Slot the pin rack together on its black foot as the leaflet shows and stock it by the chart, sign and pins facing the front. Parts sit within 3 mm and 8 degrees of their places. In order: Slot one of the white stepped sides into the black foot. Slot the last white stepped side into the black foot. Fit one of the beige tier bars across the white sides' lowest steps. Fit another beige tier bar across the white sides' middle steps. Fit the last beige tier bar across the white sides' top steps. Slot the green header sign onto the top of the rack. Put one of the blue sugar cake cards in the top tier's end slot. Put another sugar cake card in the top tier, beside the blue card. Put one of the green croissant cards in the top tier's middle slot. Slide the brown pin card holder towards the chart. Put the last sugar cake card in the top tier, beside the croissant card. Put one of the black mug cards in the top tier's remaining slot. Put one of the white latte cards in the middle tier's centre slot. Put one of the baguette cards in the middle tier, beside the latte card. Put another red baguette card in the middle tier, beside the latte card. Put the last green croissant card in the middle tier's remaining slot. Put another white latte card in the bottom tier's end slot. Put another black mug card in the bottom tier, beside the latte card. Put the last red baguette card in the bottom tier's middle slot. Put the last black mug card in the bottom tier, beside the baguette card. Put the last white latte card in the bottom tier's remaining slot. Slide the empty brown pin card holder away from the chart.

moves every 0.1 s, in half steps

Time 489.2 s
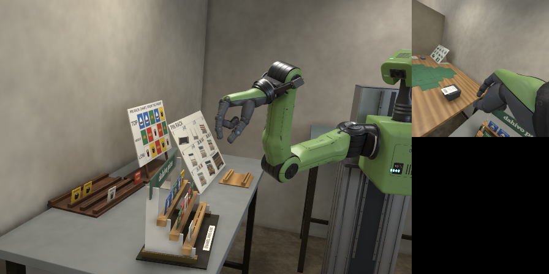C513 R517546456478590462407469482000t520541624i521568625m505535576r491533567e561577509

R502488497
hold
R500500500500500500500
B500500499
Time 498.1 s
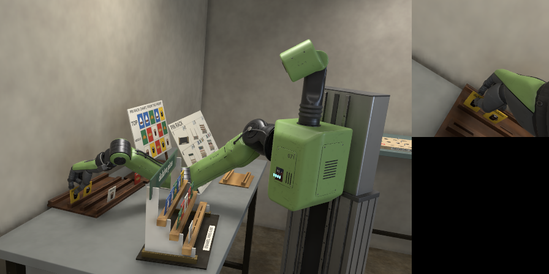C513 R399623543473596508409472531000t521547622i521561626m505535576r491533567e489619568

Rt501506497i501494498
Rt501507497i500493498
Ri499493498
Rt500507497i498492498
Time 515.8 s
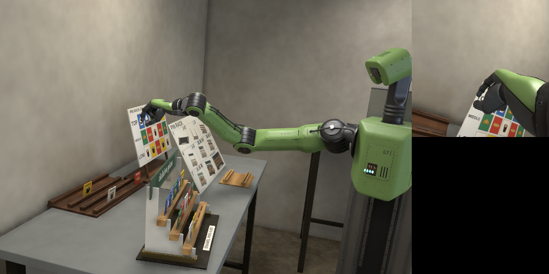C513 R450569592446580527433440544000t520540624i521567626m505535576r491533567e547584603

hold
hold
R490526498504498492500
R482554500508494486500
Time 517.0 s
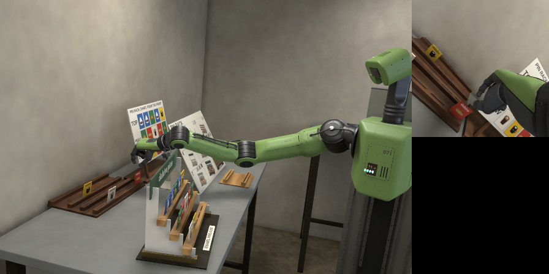C513 R444613592473588539410462522000t520540624i521567626m505535576r491533567e547596594

R500536500
R500510500502498498500
hold
R502498498
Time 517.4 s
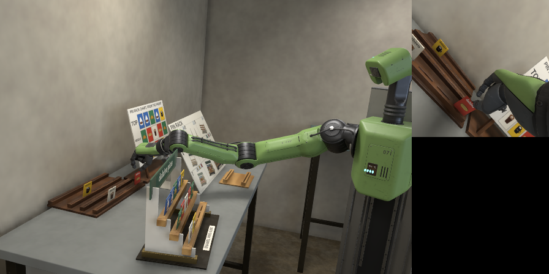C513 R444615593474588540409464520000t520540624i521567626m505535576r491533567e547597593

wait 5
R500498500
hold
hold
hold
R500516500
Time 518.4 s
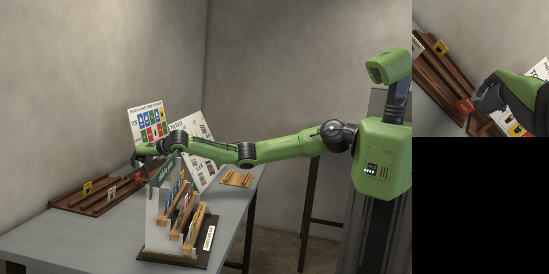C513 R444615592474588540409464520000t520540624i521567626m505535576r491533567e547597593

R502532500
R502534500
R502526500500500500500
R500514500
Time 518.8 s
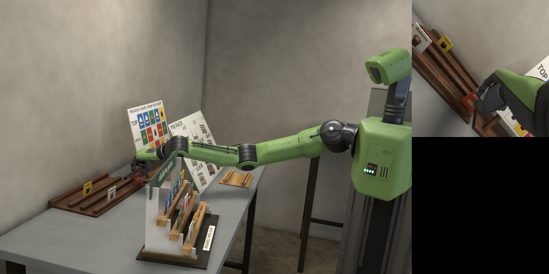C513 R444622593474588539409464520000t520540624i521567626m505535576r491533567e548599594

hold
R500500498500500500500
hold
Rt501508498i500493500
R500500500i500492500
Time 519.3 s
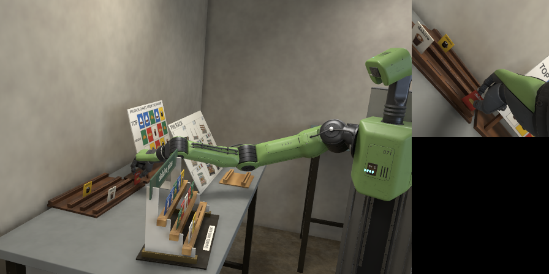C513 R444622592474588539409464519000t520542623i521566626m505535576r491533567e548599594

Rt501506498
hold
Rt501503498i500496499
Rt501505497i499495498
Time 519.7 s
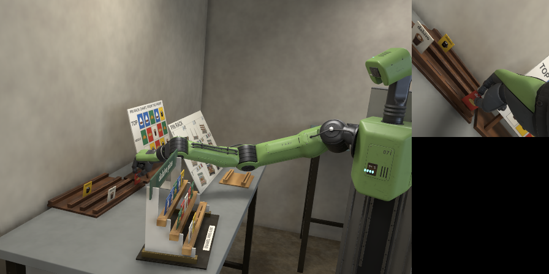C513 R444622592474588539409464519000t521547622i521561626m505535576r491533567e548599594

Rt501506496
Rt501507496i499496498
Ri500495497
Rt500507497i500494497
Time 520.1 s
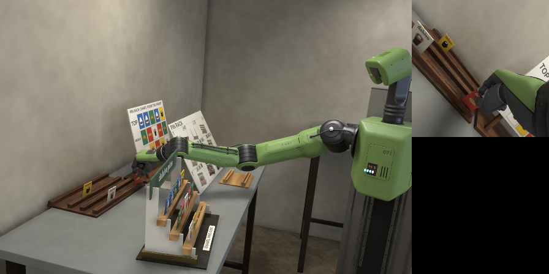C513 R444622592474588539409464519000t521549620i521561625m505535576r491533567e548599594

hold
hold
R500490500
R500482500
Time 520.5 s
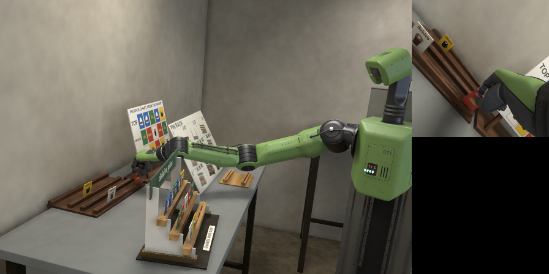C513 R444622592474588539409464520000t521549620i521561625m505535576r491533567e548599594

R500474500
R504470498500502498500
R514472490496510490500
R526476483490516480500
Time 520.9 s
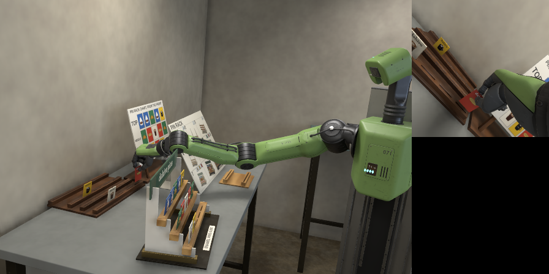C513 R445616592478589539408467523000t521549620i521561625m505535576r491533567e547597592

R535478477487516474500
R537478477487516472500
R539478479485514472500
R540480481485512470500
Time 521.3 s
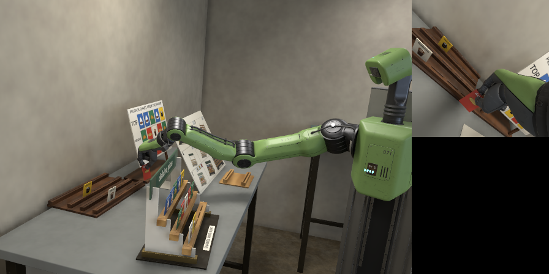C513 R454612586501595530407489536000t521549620i521561625m505535576r491533567e543592584

R540480481485512470500
R540480481485510472500
R542478481485508472500
R542478481483508472500
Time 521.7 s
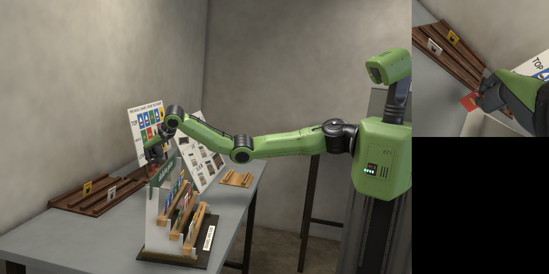C513 R463607582524595518410514542000t521549620i521561625m505535576r491533567e540586578

R538482483485508474500
R532486487489506478500
R520492492494502488500
R506496498498500496500
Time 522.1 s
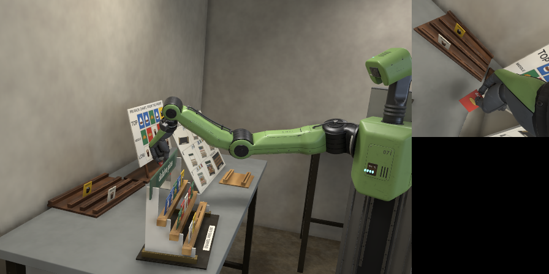C513 R470604578538592509416531544000t521549620i521561625m505535576r491533567e539581575

hold
hold
hold
hold
B494500505
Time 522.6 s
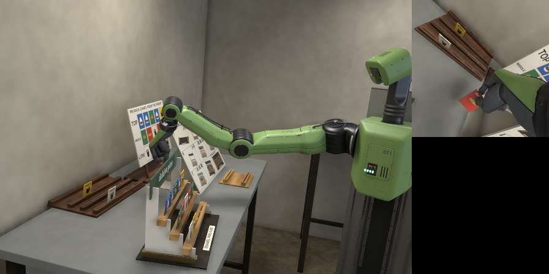C513 R470604578539592509416532544000t521549620i521561625m505535576r491533567e539581575

B483500514
B470499525
R506494500 B459499533
R504496498 B451498540
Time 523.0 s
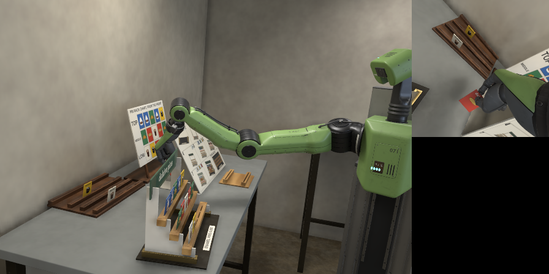C513 R478604572538592512412532536000t521549620i521561625m505535576r491533567e545581575

B444498547
R500500498 B438497553
B435497555
B436497556
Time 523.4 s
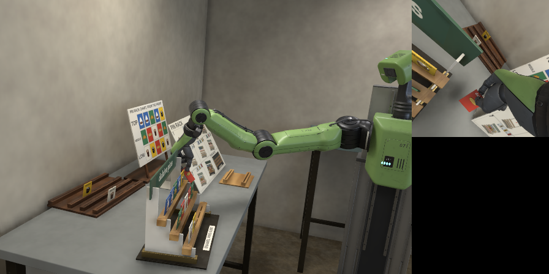C513 R494604563535592518408531521000t521549620i521561625m505535576r491533567e559581577

B439497553
B443497550
B450498543
B459498535
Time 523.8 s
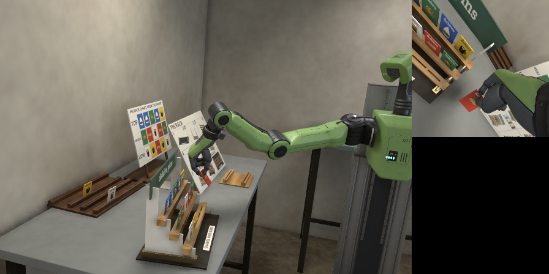C513 R508604557532592523405531508000t521549620i521561625m505535576r491533567e571581580

B470499526
R497502497 B481499516
R497502501 B493500507
B500500511
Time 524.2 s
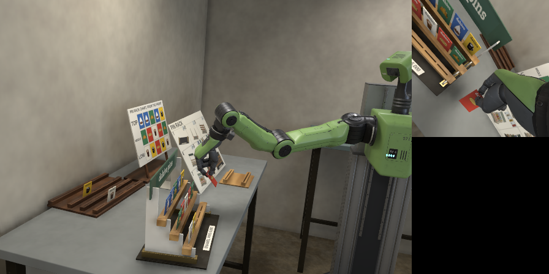C513 R512604557531592524405531504000t521549620i521561625m505535576r491533567e576581583

B503500525
R501500494 B504500543
R503498495 B506500556
R505500496 B507500565
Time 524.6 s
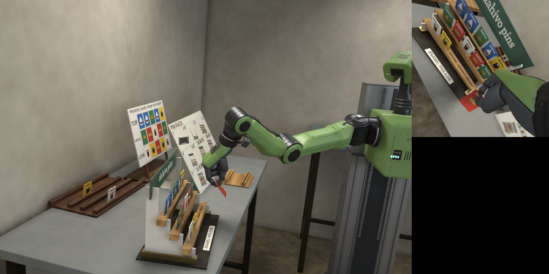C513 R521604530528592528406532491000t521549620i521561625m505535576r491533567e580580568

B507500571
R501500498 B507500572
B507500568
B506500562
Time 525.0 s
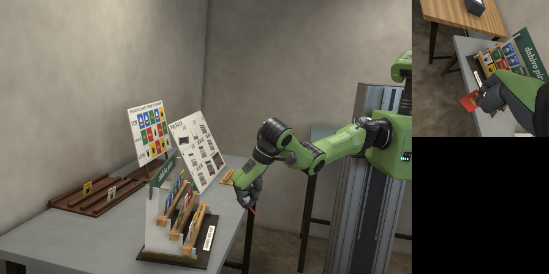C513 R543604492522592533409532472000t521549620i521561625m505535576r491533567e592581541

B505500552
B504500538
R498498504 B503500522
hold
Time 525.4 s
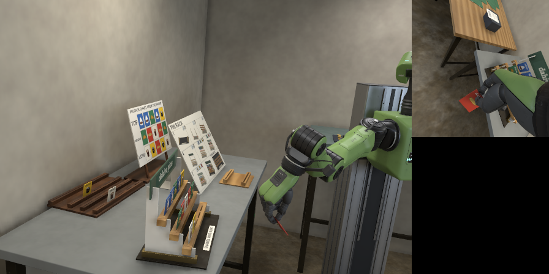C513 R556604475518592536413532463000t521549620i521561625m505535576r491533567e601581526

R495498504
hold
hold
hold
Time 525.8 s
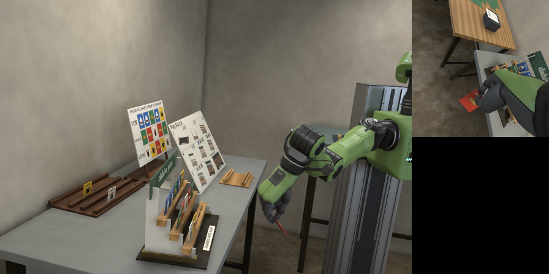C513 R555604476518592535412532463000t521549620i521561625m505535576r491533567e601581526

R481502508498506507500
R458506518494512515500
R440508525493516521500
R434506530492518525500
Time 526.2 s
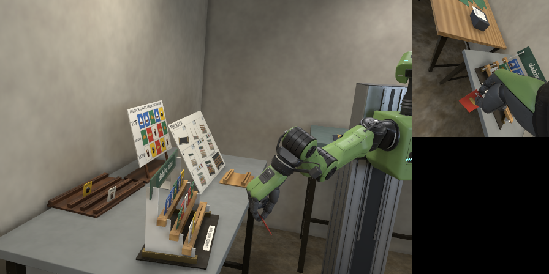C513 R545605480511595530406520471000t521549620i521561625m505535576r491533567e598582530

R432506531493518526500
R432508534494518528500
R432508536494518528500
R432508539495518529500
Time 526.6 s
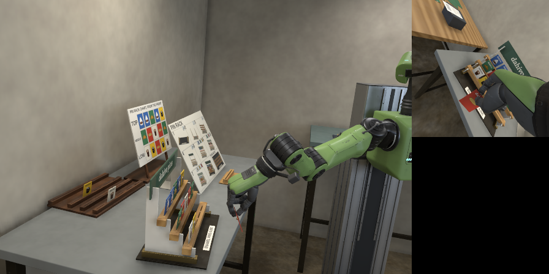C513 R529607487495597526401499484000t521549620i521561625m505535576r491533567e593585538

R433508541495516529500
R432506544495516529500
R431506548495516529500
R430508550497516528500
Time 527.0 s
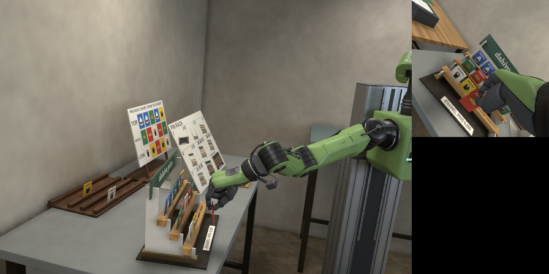C513 R513609497477594524403477497000t521549620i521561625m505535576r491533567e587586547

R439506546497512525500
R451502539499510521500
R475500523499506511500
R492500506
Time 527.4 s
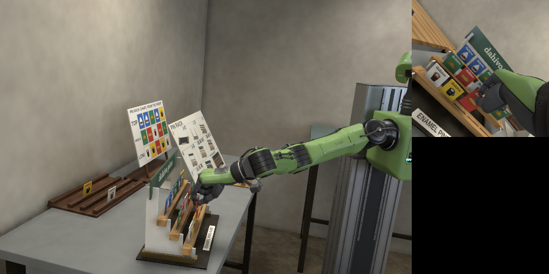C513 R504609504467591525406466503000t521549620i521561625m505535576r491533567e584585553

R500500500
R502500499501500502500
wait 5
R502500499
hold
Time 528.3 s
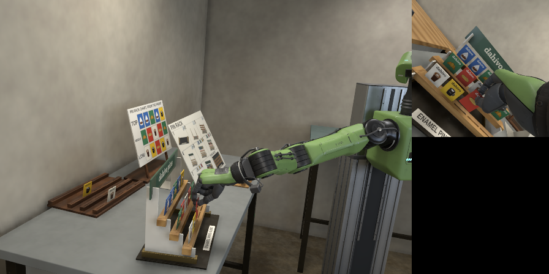C513 R504610504467591525406465503000t521549620i521561625m505535576r491533567e584586553

R502500499500500500500
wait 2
R502506499
R503514498498500501500
R503514498
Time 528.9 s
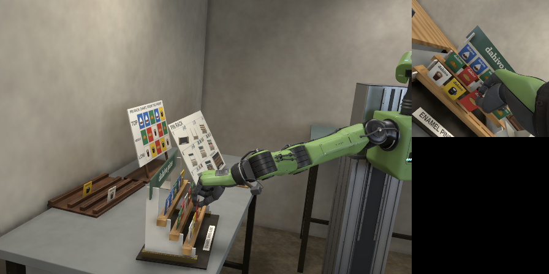C513 R505611503466591525407465503000t521549620i521561625m505535576r491533567e585586553

R502508499
R500504500
R501504502
hold
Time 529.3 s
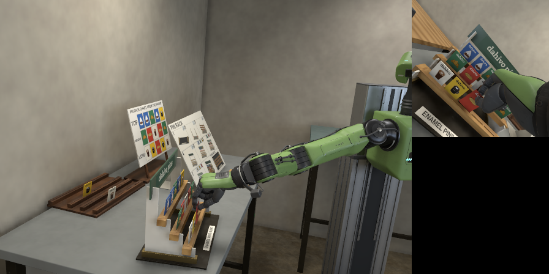C513 R505613503466591525407464503000t521549620i521561625m505535576r491533567e585587553

R501502502503500500500
R501502502
R501504502500500500500
R502506499
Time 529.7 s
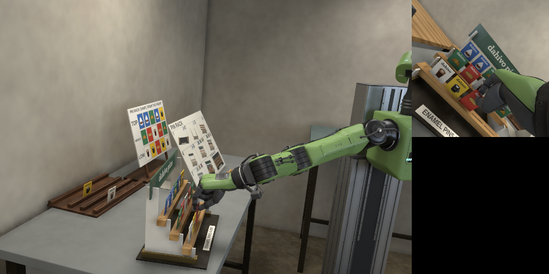C513 R505613503466591525407464503000t521549620i521561625m505535576r491533567e585587553

R502508499
R502506499
R502504499
hold
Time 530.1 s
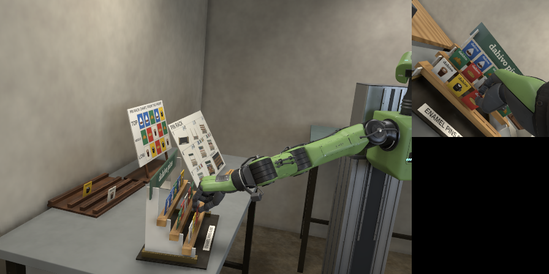C513 R505615503466591525407464503000t521549620i521561625m505535576r491533567e585588553

R500502500
hold
hold
Rt501492503i500507500
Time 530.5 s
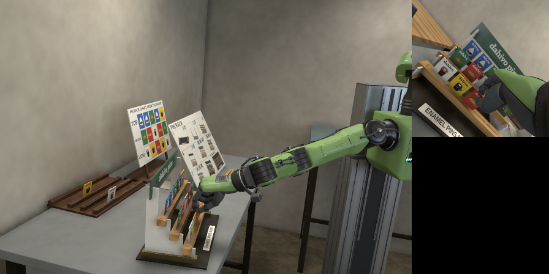C513 R505615503466591525407464503000t521549620i521561625m505535576r491533567e585588553

Rt502487505i500508499
Rt503482506i499508499
Rt500494502i500504500
Rt498503499i500500501
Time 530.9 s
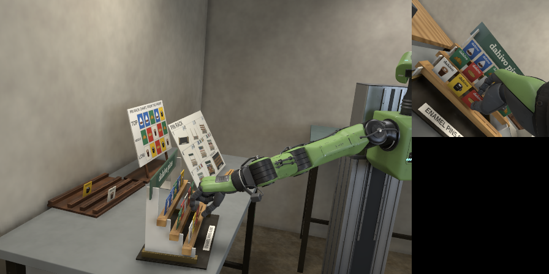C513 R505615503466591525407464503003t523534626i520570624m505535576r491533567e585588553

Rt497506498i501498501
Rt498504499
hold
Ri500499501
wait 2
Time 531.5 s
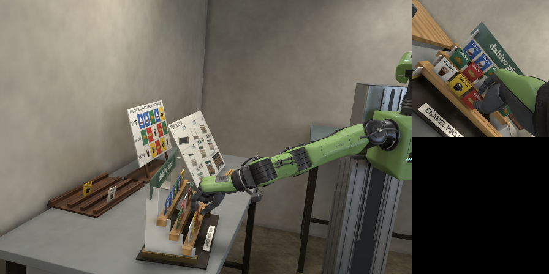C513 R505615503466591525407464503000t520540624i521567626m505535576r491533567e585588553

hold
R500486500
R500474500
R501468502
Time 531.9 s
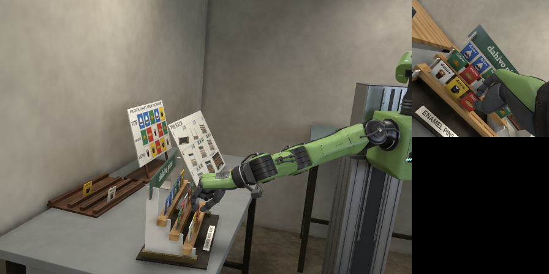C513 R505612503466591525407464503000t520540624i521567626m505535576r491533567e585587553

R505466496500498500500
R524468469500488500500
R548472441502476499500
R561474429504470499500
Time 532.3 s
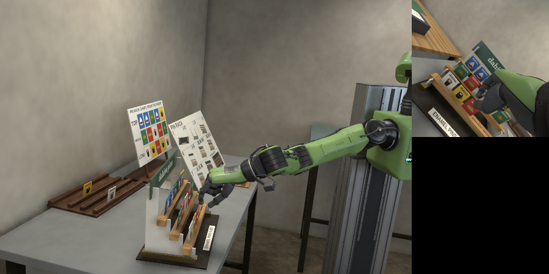C513 R512605495464591521407465491000t520540624i521567626m505535576r491533567e585586552

R564472429504468499500
R565472433503468500500
R566470435502468503500
R569472435502466503500
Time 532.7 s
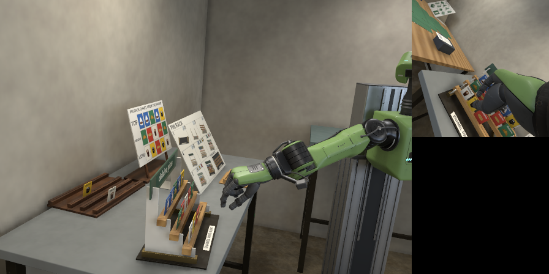C513 R526599480458590514412464468000t520540624i521567626m505535576r491533567e587589549

R571472438502466503500
R572470440502468503500
R573470444501468504500
R574470446501468504500
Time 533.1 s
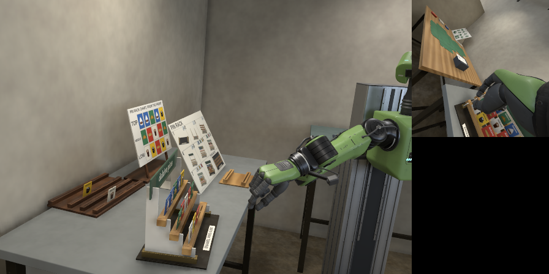C513 R541592467453588505424462447000t520540624i521567626m505535576r491533567e591592544

R577472446501468504500
R580470449501468507500
R581470454499468508500
R582470455499468508500
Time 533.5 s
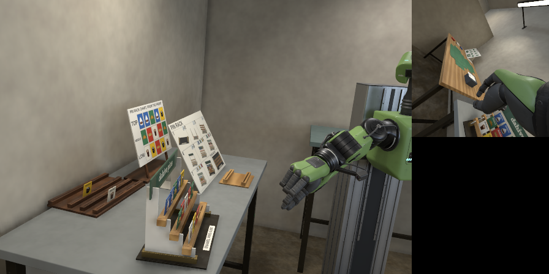C513 R559586456448585493442458430000t520540624i521567626m505535576r491533567e596596539

R582472458499468508500
R572474466499474508500
R557478475499480506500
R532488485500488503500
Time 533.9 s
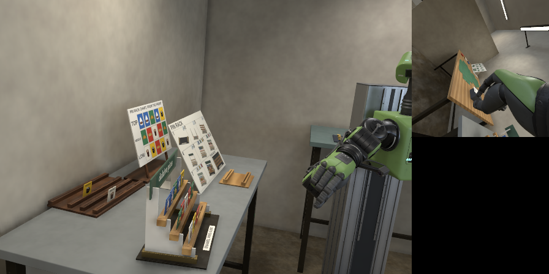C513 R572581449446582483457455421000t520540624i521567626m505535576r491533567e602599534

R512496493
hold
hold
R498500501
B499500493
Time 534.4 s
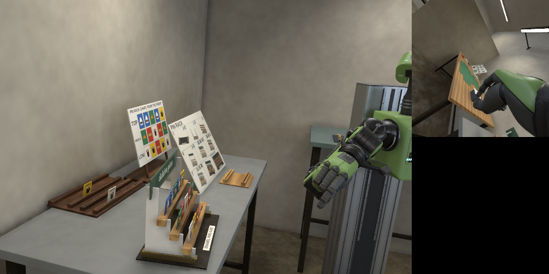C513 R573580449446582482458455421000t520540624i521567626m505535576r491533567e602599533

B498500481
B496500466
R497498503 B494500453
B493500442
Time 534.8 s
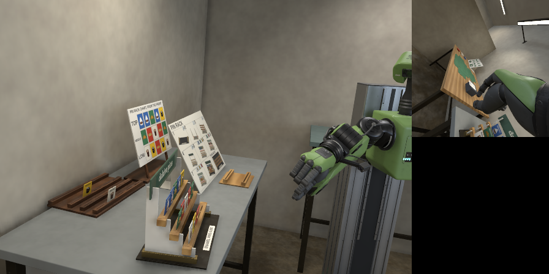C513 R559581463445582487451455425000t520540624i521567626m505535576r491533567e596599544

R498498504 B493500433
B492501428
R500500500500500500500 B491501426
B491501426
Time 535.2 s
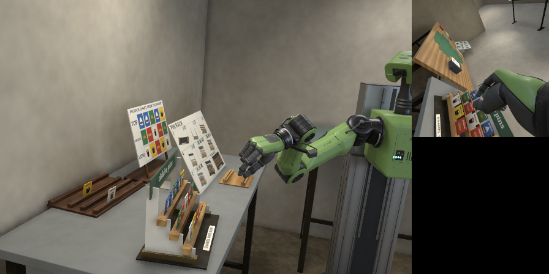C513 R530581499443582499436455437000t520540624i521567626m505535576r491533567e584599571

R502498501 B492501428
B492501434
B493500443
B494500454
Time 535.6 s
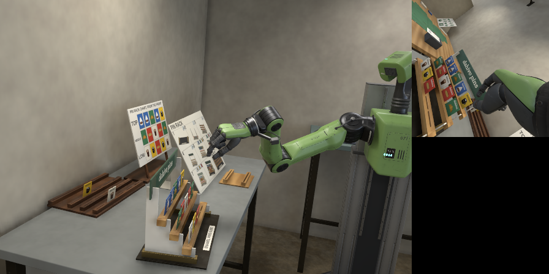C513 R511580539444582511425455451000t520540624i521567626m505535576r491533567e578599598

R501500498 B496500466
R501500496 B498500480
B500500492
R503502497500500500500 B506500495
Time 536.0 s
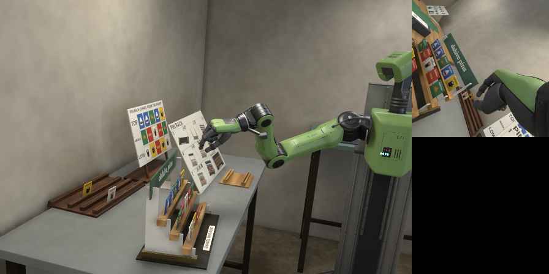C513 R507580553445582514422455457000t520540624i521567626m505535576r491533567e577599607

B514500491
R499502497 B524500484
B533499477
B541499470
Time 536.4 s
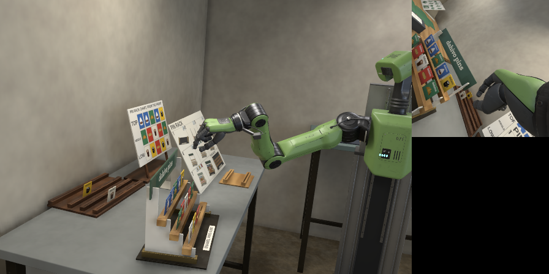C513 R500580554446582517420455460000t520540624i521567626m505535576r491533567e573599605

R498500499 B548499466
B554498461
B560498455
R498502502 B564497453
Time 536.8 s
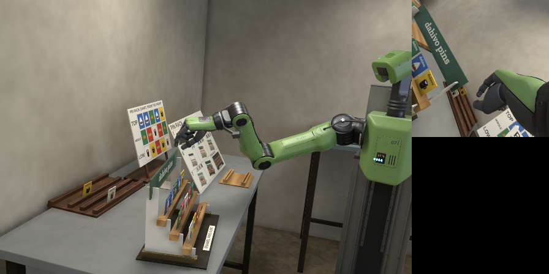C513 R483580557448582523416455470000t520540624i521567626m505535576r491533567e561599599

B567497451
B568497450
B569497450
B568497449
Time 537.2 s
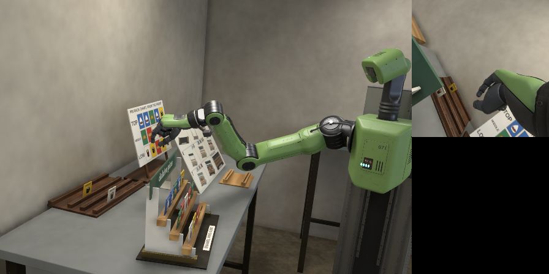C513 R462580565452582531412455483000t520540624i521567626m505535576r491533567e546599595

B567497450
B563497453
B559497457
B554498461
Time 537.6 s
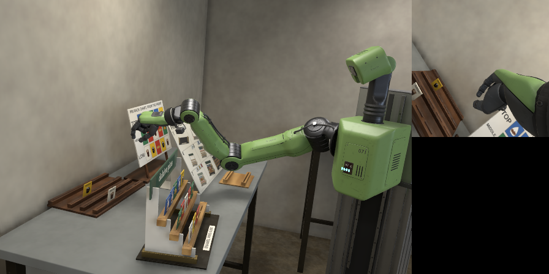C513 R444581576457582538411455496000t520540624i521567626m505535576r491533567e532599593

B547498467
B539498471
R504498501 B532499477
B523499485
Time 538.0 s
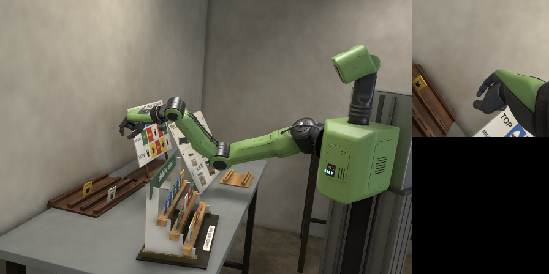C513 R433581583461582541411455505000t520540624i521567626m505535576r491533567e522599592

R501498498 B514499491
hold
hold
hold
